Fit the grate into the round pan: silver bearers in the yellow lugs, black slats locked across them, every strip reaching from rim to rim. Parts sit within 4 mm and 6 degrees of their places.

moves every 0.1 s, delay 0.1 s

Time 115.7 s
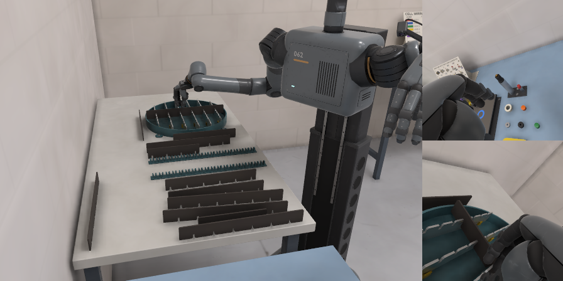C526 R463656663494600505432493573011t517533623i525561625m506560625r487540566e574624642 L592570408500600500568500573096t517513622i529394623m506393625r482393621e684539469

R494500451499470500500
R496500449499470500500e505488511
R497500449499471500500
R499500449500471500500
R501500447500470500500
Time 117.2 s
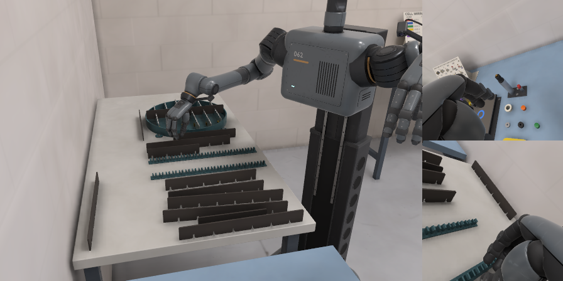C526 R469656577495600495432493427011t517533623i525561625m506560625r487540566e556608657 L592570408500600500568500573096t517513622i529394623m506393625r482393621e684539469

R517500448499474500500
R518500449499475500500
R519500449499476500500
R520499449499477500500
R521499449499478500500
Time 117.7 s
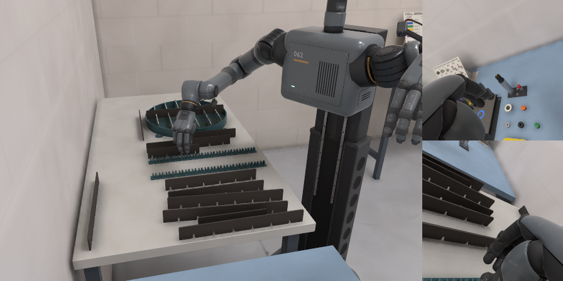C526 R479656549498600494474493404011t517533623i525561625m506560625r487540566e534607651 L592570408500600500568500573096t517513622i529394623m506393625r482393621e684539469

R523499449499480500500
R523499450499484500500
R524499450499488500500
R525499451499491500500
R525498451499493500500e487522458
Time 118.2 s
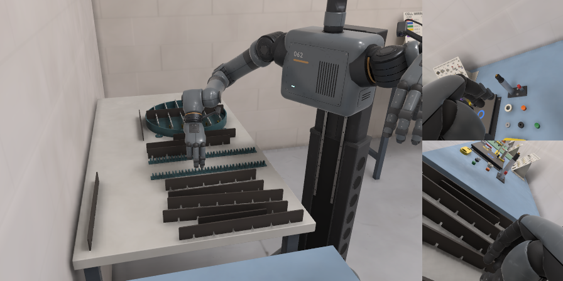C526 R492656522500600493507493400011t517533623i525561625m506560625r487540566e516613634 L592570408500600500568500573096t517513622i529394623m506393625r482393621e684539469

R525498451499495500500e491522455
R526499452499497500500e494519455
R526499453499498500500e497517455
R524502458
R521507464
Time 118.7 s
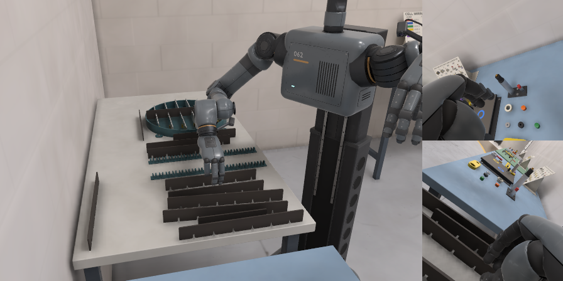C526 R505656495501600493515493401011t517533623i525561625m506560625r487540566e511623610 L592570408500600500568500573096t517513622i529394623m506393625r482393621e684539469

R514511476
R506515490
R500513499
R499507502
hold
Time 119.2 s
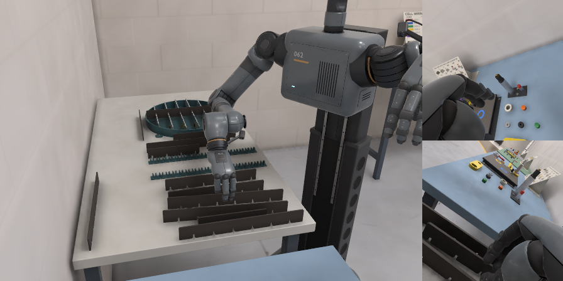C526 R511662484500600492516493401011t517533623i525561625m506560625r487540566e512628599 L592570407500600500568500573096t517513622i529394623m506393625r482393621e684539469

hold
hold
R500505500
R500511501
R501514502501499500500
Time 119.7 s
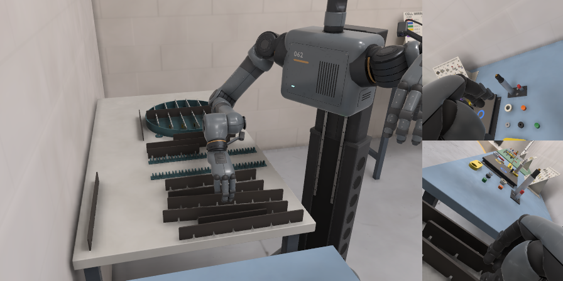C526 R511663484500600492516492402011t517533623i525561625m506560625r487540566e513628600 L592570407500600500568500573096t517513622i529394623m506393625r482393621e684539469

R500513502
R500511500500500500500
R500510500
R500509500
R500508501
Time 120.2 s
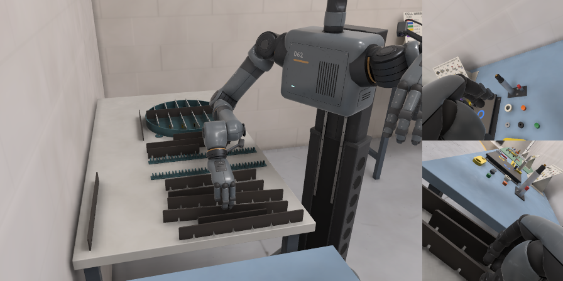C526 R511670485500600493516493402011t517533623i525561625m506560625r487540566e514629600 L592570408500600500568500573096t517513622i529394623m506393625r482393621e684539469

R500505501
hold
hold
Rt500501501i500497500m500496500
Rt500503501i500495500m500494500
Rt500504500i500495500m500494499
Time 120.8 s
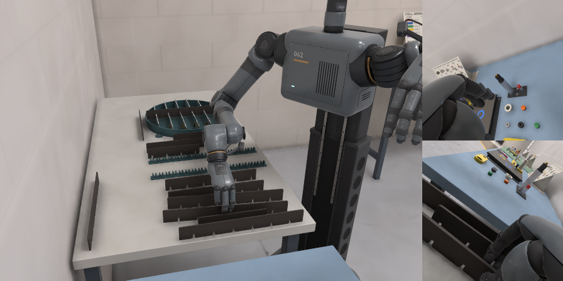C526 R511672485500600493516493402010t517533623i525560625m506559625r487540566e515629600 L592570408500600500568500573096t517513622i529394623m506393625r482393621e684539469

Rt500506500i499495500m500494500
Rt500506500i499495500m500500499
Rt500505498i500498499m500498498
Rt502515494i499493497m500492496r500500498
Rt503524489i499488494m500487494r500500497
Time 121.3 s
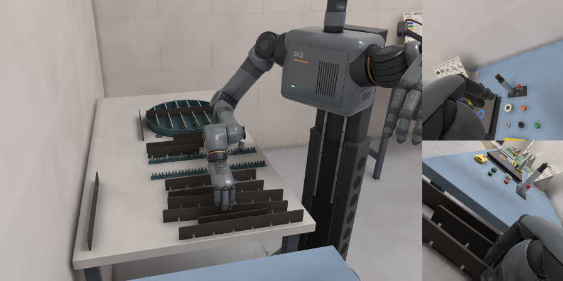C526 R511672485500600493516493402001t517538624i524555625m506555624r487540566e515629600 L592570408500600500568500573096t517513622i529394623m506393625r482393621e684539469

Rt504526488i499486494m500486493r500500497
Rt504526488i499486494r500500497
R500499500m500486493r500500497
R500496500r500500497
R500492500r500500497
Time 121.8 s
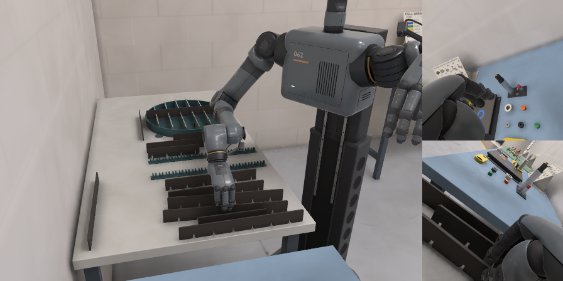C526 R511672485500600493516493402000t517539623i524554624m506553624r487540561e515629600 L592570408500600500568500573096t517513622i529394623m506393625r482393621e684539469

R500485500
R500479500499499500500r500501498
R500473500
R500472501
R500471501r500501499
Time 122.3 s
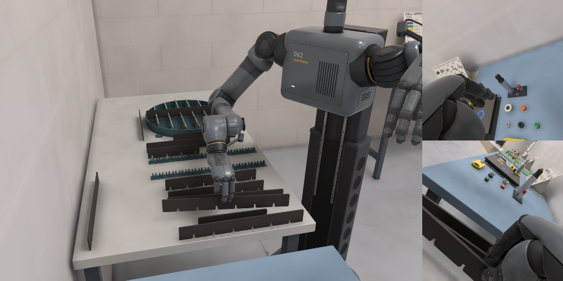C526 R511663485500600492517492402000t517539623i524554625m506552624r487541558e513628600 L592570407500600500568500573096t517513622i529394623m506393625r482393621e684539469

R500471501500499500500
R500473500
R500478500
R501487500
hold
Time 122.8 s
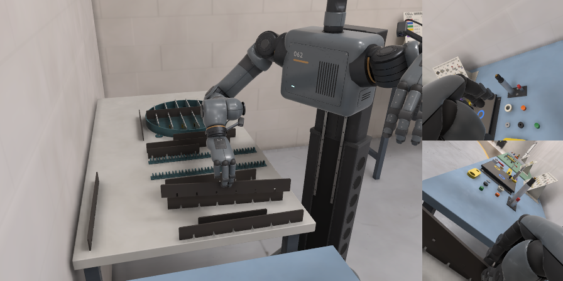C526 R511650485500600492518492402000t517539623i524554625m506552624r487542557e509624599 L592570407500600500568500573096t517513622i529394623m506393625r482393621e684539469

hold
hold
B500500502
B500500509
B500500520
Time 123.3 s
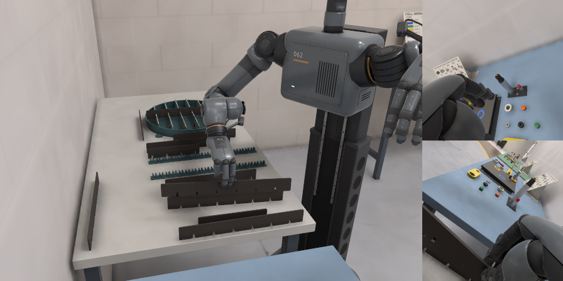C526 R511650485501600492518492402000t517539623i524554625m506552624r487542557e508624599 L593570407500600500568500573096t517513622i529394623m506393625r482393621e684539470

L502500500 B500500531
R502497500 L503500500 B500500541
B500500549
B500500556
R501498500 L502499501 B500500562
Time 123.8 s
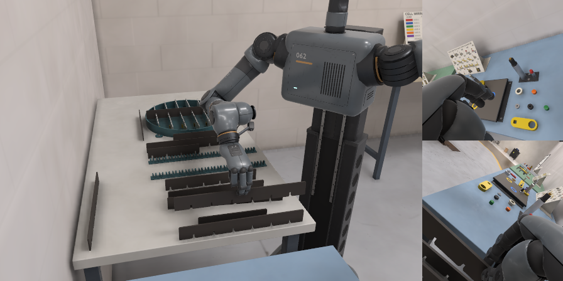C526 R522650473502600492530492405000t517539623i524554625m506552624r487542557e505624586 L612570406500600500558500581096t517513622i529394623m506393625r482393621e695539480

B500500569
R501498500 B500500574
B500500577
B500500579
B500500580
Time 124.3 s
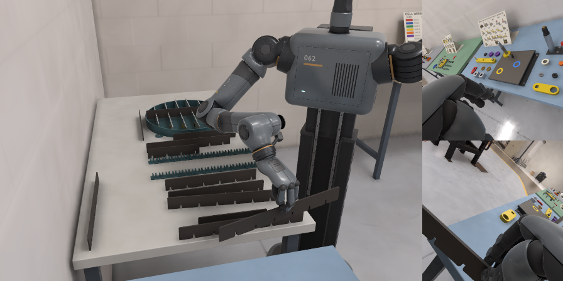C526 R552650451504600493556492418000t517539623i524554625m506552624r487542557e503624557 L658570414500600500532500595096t517513622i529394623m506393625r482393621e714539505

B500500579
B500500577
B500500574
L500500501 B500500570
B500500564
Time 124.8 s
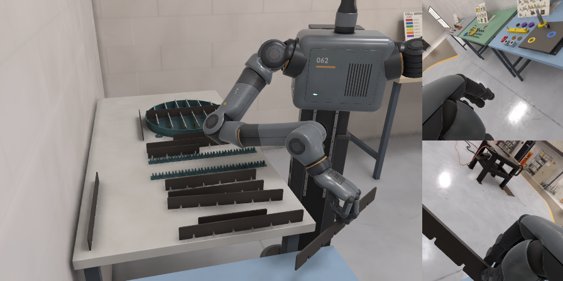C526 R587650439505600494578492438000t517539623i524554625m506552624r487542557e509624526 L699570434500600500503500600096t517513622i529394623m506393625r482393621e727539539

B500500557
B500500549
L498499500 B500500540
R498498500 B500500530
B500500520
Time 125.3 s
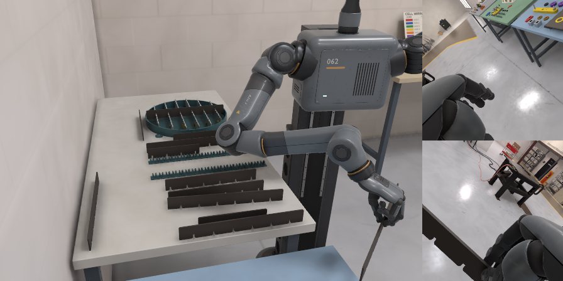C526 R610650438506600495588492453000t517539623i524554625m506552624r487542557e519624506 L721570453500600500485500599096t517513622i529394623m506393625r482393621e729539563

B501500511
R498498501 L498500499 B497500503
B484500500
B469500499
B456500499
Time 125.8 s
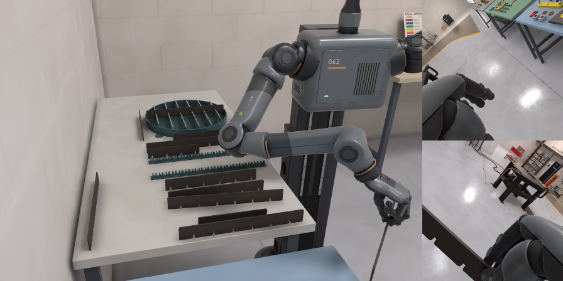C526 R614651440507600497590493456000t517539623i524554625m506552624r487542557e521624505 L725571459500600501481499598096t517513622i529394623m506393625r482393621e729539570

B448500499
B447500499
B451500499
Rt502526488m500487492r500501499 B462500499
B476500500
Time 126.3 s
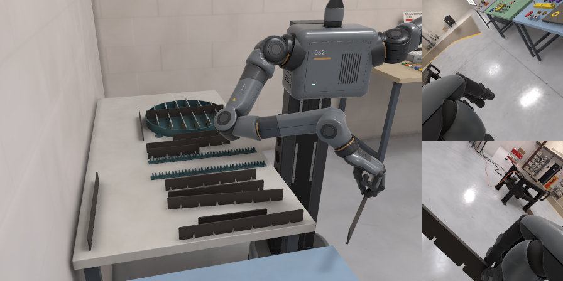C526 R611649470507600495590492456000t517539623i524554625m506552624r487542557e518624532 L721569489500600499481501598096t517513622i529394623m506393625r482393621e726539597

B491500499
B500500495
B501500488
L500500499 B500500479
L498498503 B500500471
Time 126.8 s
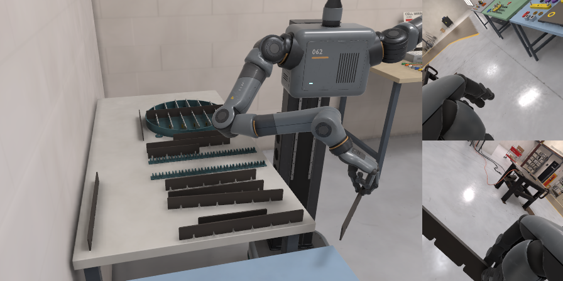C526 R608650472506600496588492454000t517539623i524554625m506552624r486543556e516624539 L719570488500600500484500599096t517513622i529394623m506393625r482393621e726539601

B500500464
B500500458
R499499499 B500500451
L500501498 B500500445
B500500439
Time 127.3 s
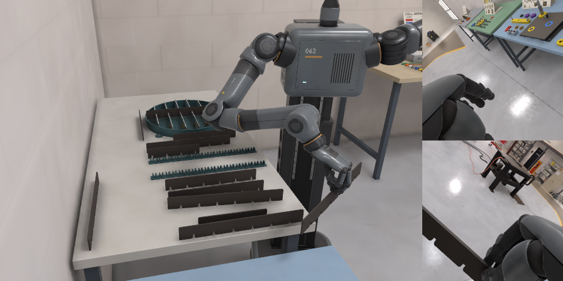C526 R591650474506600495581492442000t517539623i524554625m506552624r486543556e509624553 L703570475500600500497500600096t517513622i529394623m506393625r482393621e725539583

B500500435
L498498502 B500500431
R499498501 B500500426
B500500422
L500500500 B500500419
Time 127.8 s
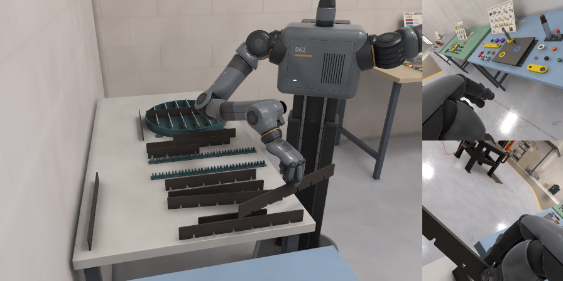C526 R556650483504600493562492422000t517539623i524554625m506552624r486543556e500624579 L664570453500600500526500597096t517513622i529394623m506393625r482393621e717539554

B500500418
B500500417
B500500417
B500500417
B500500418
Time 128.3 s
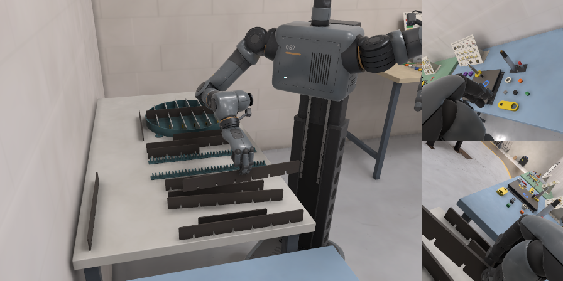C526 R525650501502600492538492408000t517539623i524554625m506552624r486543556e499624613 L620570442500600500552500586096t517513622i529394623m506393625r482393621e698539521

B500500421
B500500424
B500500427
B500500431
B500500436
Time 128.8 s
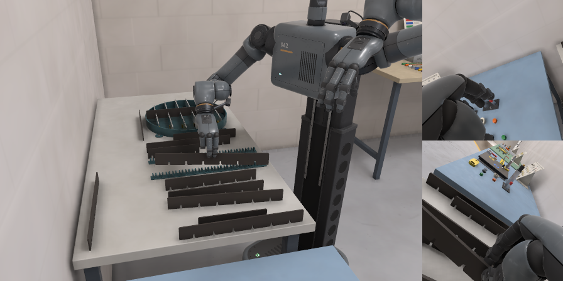C526 R499650533500600492506492400000t517539623i524554625m506552624r486543556e509624644 L569570446500600500576500565096t517513622i529394623m506393625r482393621e671539498

B500500441
L502500500 B500500446
B500500453
B500500461
L502499500 B500500467
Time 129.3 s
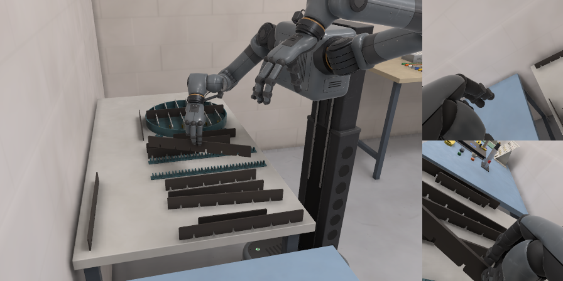C526 R487650556498600492485492401000t517539623i524554625m506552624r486543556e521624664 L539570457500600500588500547096t517513622i529394623m506393625r482393621e648539486

R502498499 B500500474
B500500482
R501497499 L502500499 B500500490
hold
hold
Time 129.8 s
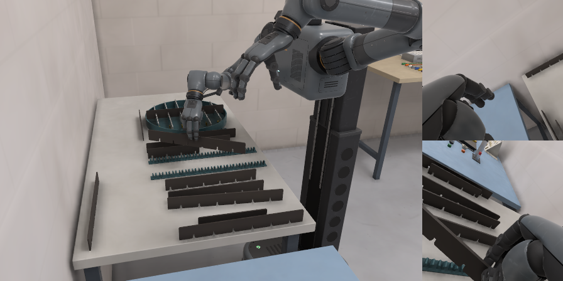C526 R485650565497600492478492403000t517539623i524554625m506552624r486543556e527624671 L529570462500600500591500541096t517513622i529394623m506393625r482393621e638539483

R499498510500498500500 B500500500
R497498522500497500500
R495499537500495500500
R493499548500493501500
R493499553500492501500
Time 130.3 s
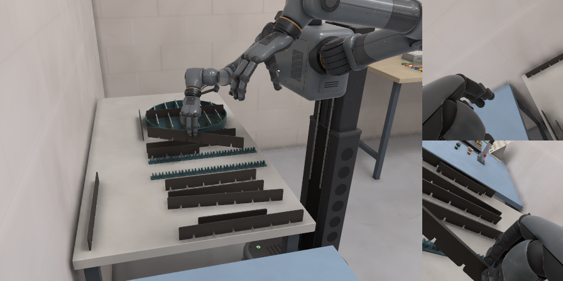C526 R484650574498600492482492402000t517539623i524554625m506552624r486543556e529621679 L529570462500600500591500541096t517513622i529394623m506393625r482393621e638539483

R493498553501492500500
R492499553501492500500
R492499553501492500500
R492499554501492500500
R492499554500492500500t504526488
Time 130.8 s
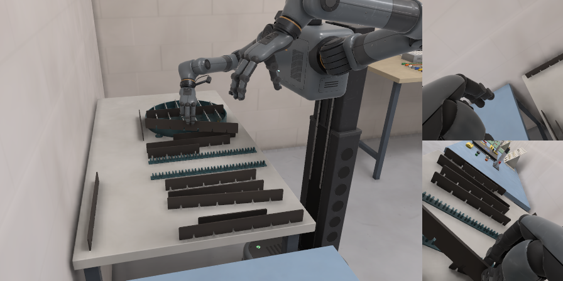C526 R479650606498600492499492400000t517539623i524554625m506552624r486543556e537610697 L529570462500600500591500540096t517513622i529394623m506393625r482393621e638539483

R492500555500492500500
R492500555501492500500
R492499555501492499500
R493499554501492499500
R492499554501492500500
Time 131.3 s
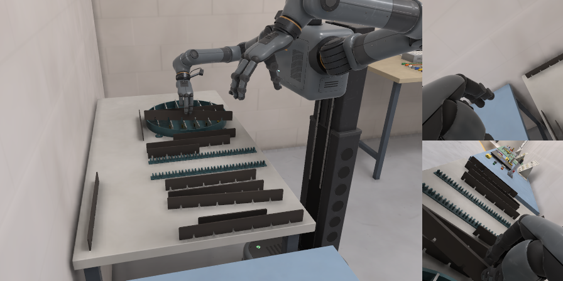C526 R475650635499600492514492401000t517539623i524554625m506552624r486543556e545602706 L529570462500600500591500540096t517513622i529394623m506393625r482393621e638539483

R492500554501492500500
R493500554501492500500
R493500554501492500500
R493502549501492500500
R494505542501493500500
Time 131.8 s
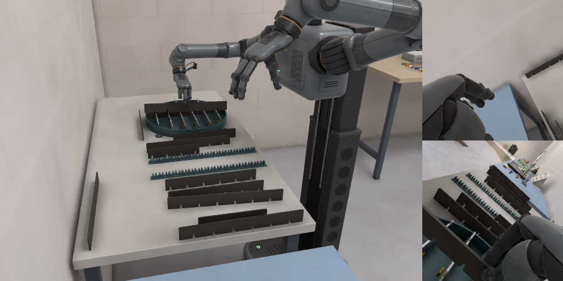C526 R471650664500600492529492405000t517539623i524554625m506552624r486543556e547598708 L529570462500600500591500541096t517513622i529394623m506393625r482393621e638539483

R497510526501496499500
R499513510
R501509502
hold
hold
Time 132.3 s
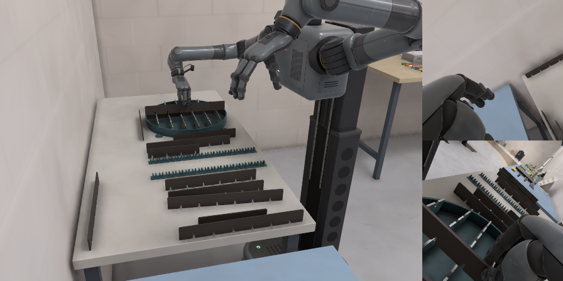C526 R470656674501600492533493406000t517539623i524554625m506552624r486543556e545599707 L529570462500600500591500541096t517513622i529394623m506393625r482393621e638539483

hold
R501498502
R501497504
R501497506
R502497506
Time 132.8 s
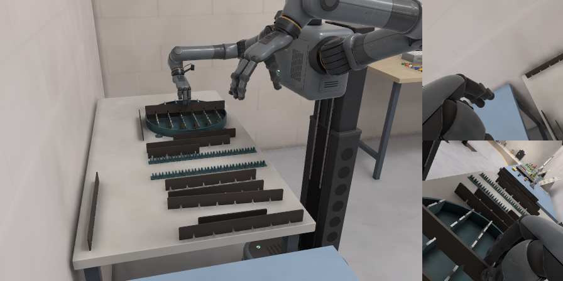C526 R470655675501600493533493406000t517539623i524554625m506552624r486543556e545599707 L529570462500600500591500541096t517513622i529394623m506393625r482393621e638539483

R502497506501500499500
R502497505
hold
hold
hold
